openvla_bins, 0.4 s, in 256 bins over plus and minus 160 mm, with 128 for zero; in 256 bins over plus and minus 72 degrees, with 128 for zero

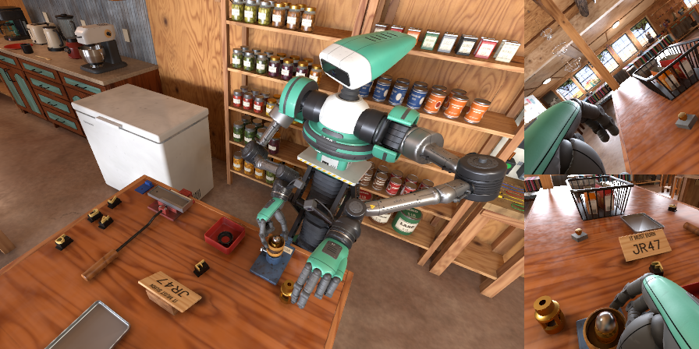R 42 214 839, 23 97 7, -90 24 -37, 36, tips 16 11 125, 15 80 126, 7 45 63, -10 43 56, -22 42 50. L 92 266 576, -36 91 18, 45 0 89, 46, tips 15 -16 124, 24 -77 125, 6 -77 125, -10 -40 66, -22 -39 59. Base. Camera 794, 6 -78 -62

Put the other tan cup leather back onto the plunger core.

125 117 127 128 128 128 114 128 123 128 128 134 128 128 128 130 128 127 130 128 128 129 124 128 194 159 127 106 121 128 128 128 128 128 128 128 128 128 128 128 128 128 128 128 128 128 128
